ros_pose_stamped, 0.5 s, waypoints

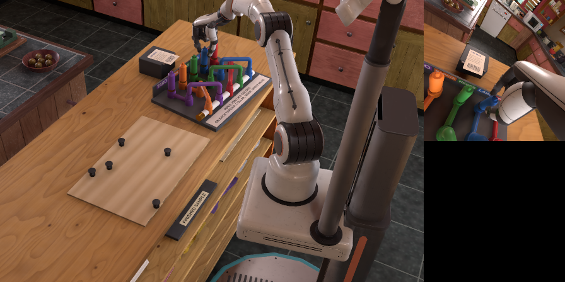R 499 -684 120, 1 -1 -100, 87 -50 1, 17, tips 20 38 176, 25 89 178, 10 64 99, -14 59 88, -31 58 79. Base. Camera 84 1125 1234, 15 -74 -65, -97 -23 5
pose: {position: {x: 0.4991, y: -0.6843, z: 0.1204}, orientation: {x: 0.865, y: 0.502, z: 0.002, w: 0.006}}
gripper: {position: 0.0172}
thumb: {thumb_x: 0.0199, thumb_y: 0.0381, thumb_z: 0.1763}
index: {index_x: 0.0245, index_y: 0.0893, index_z: 0.1780}
middle: {middle_x: 0.0097, middle_y: 0.0639, middle_z: 0.0986}
ring: {ring_x: -0.0137, ring_y: 0.0589, ring_z: 0.0880}
little: {little_x: -0.0306, little_y: 0.0578, little_z: 0.0794}
base: {forward: 0.0000, left: 0.0000, turn_left: 0.000}

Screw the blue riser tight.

pose: {position: {x: 0.4986, y: -0.6846, z: 0.1201}, orientation: {x: 0.865, y: 0.501, z: 0.002, w: 0.006}}
gripper: {position: 0.0000}
thumb: {thumb_x: 0.0069, thumb_y: 0.0531, thumb_z: 0.1754}
index: {index_x: 0.0376, index_y: 0.0752, index_z: 0.1766}
middle: {middle_x: 0.0097, middle_y: 0.0638, middle_z: 0.0982}
little: {little_x: -0.0311, little_y: 0.0578, little_z: 0.0796}
